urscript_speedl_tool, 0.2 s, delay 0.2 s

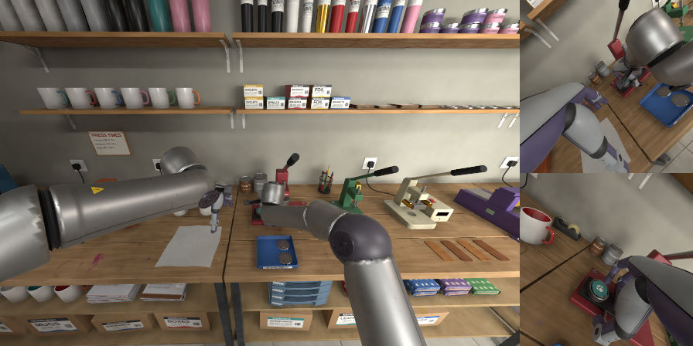R 14 504 639, -3 98 20, -6 -20 98, 35, tips 17 12 128, 26 90 129, 6 36 98, -11 30 88. L -125 371 448, 0 100 0, -17 0 -99, 106, tips 17 12 136, 28 -115 137, 5 -116 138, -18 -116 134. Camera 625, 0 44 90, 100 0 0

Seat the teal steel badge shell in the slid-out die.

speedl(in_tool([0.002, -0.008, -0.006, 0.00, 0.00, 0.00]), a=5) # right
rq_move(172) # right
set_thumb([0.000, 0.000, 0.000]) # right
set_index([0.000, 0.000, 0.000]) # right
set_middle([0.000, 0.000, 0.000]) # right
set_ring([0.000, 0.000, 0.000]) # right
speedl(in_tool([0.000, 0.000, 0.000, 0.00, 0.00, 0.00]), a=5) # left
rq_move(0) # left
set_thumb([0.000, 0.000, 0.000]) # left
set_index([0.000, 0.000, 0.000]) # left
set_middle([0.000, 0.000, 0.000]) # left
set_ring([0.000, 0.000, 0.000]) # left
